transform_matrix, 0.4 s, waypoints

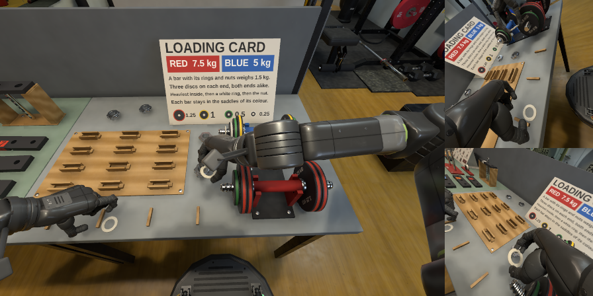R 352 23 927, -11 29 -95, 89 45 3, 34, tips 15 21 124, 24 70 125, 6 69 125, -10 42 58, -22 41 52. L 261 304 852, 0 0 -100, -68 73 0, 29, tips 15 -16 109, 16 -77 108, 7 -43 73, -10 -40 65, -21 -39 59. Base. Head -2 47. Camera 113 -1 1323, 62 -2 -79, -3 -100 0
right matrix: -0.437 0.893 -0.110 0.352 0.844 0.449 0.293 0.023 0.311 0.035 -0.950 0.927; gripper: 0.034; thumb: 0.015 0.021 0.124; index: 0.024 0.070 0.125; middle: 0.006 0.069 0.125; ring: -0.010 0.042 0.058; little: -0.022 0.041 0.052
left matrix: -0.734 -0.679 -0.002 0.261 -0.679 0.734 -0.004 0.304 0.004 -0.002 -1.000 0.852; gripper: 0.029; thumb: 0.015 -0.016 0.109; index: 0.016 -0.077 0.108; middle: 0.007 -0.043 0.073; ring: -0.010 -0.040 0.065; little: -0.021 -0.039 0.059
base: 0.000 0.000 0.000
head: -0.032 0.819

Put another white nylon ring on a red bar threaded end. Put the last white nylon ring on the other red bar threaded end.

right matrix: -0.436 0.893 -0.111 0.353 0.844 0.449 0.293 0.023 0.312 0.035 -0.950 0.926; gripper: 0.019; thumb: 0.015 0.028 0.123; index: 0.024 0.066 0.124; middle: 0.006 0.066 0.124; little: -0.021 0.041 0.053
left matrix: -0.729 -0.685 -0.008 0.261 -0.684 0.729 -0.018 0.303 0.018 -0.007 -1.000 0.848; gripper: 0.031; thumb: 0.015 -0.015 0.107; index: 0.016 -0.079 0.108; middle: 0.007 -0.043 0.075; ring: -0.010 -0.040 0.067; little: -0.021 -0.039 0.060
